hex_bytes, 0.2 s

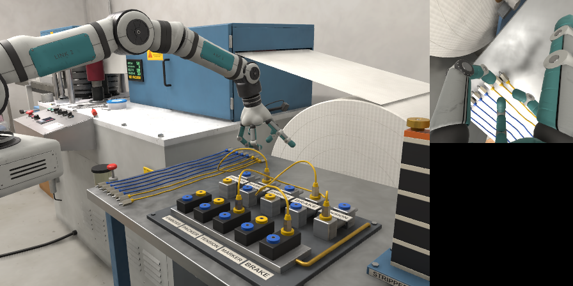R 149 329 1183, 22 97 12, -83 25 -49, 41, tips 0 -28 133, 113 -36 130, 17 23 132, -17 23 132, -111 -36 131. Base. Camera 1189, -1 26 97, 100 3 0

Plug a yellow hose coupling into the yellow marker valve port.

7FB8278A0800800800BE5800800800800800800800800800800800800800800800800800800
